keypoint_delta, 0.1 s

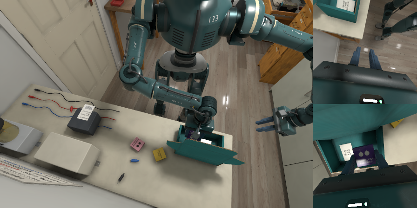R 172 653 220, -6 98 -19, -97 -1 24, 54. L 477 623 256, -42 90 12, 28 0 96, 26. Base. Camera 764, 0 86 52, 100 0 0

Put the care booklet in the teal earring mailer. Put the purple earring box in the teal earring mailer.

R501510498493500499505500501 L500500500 B500500500
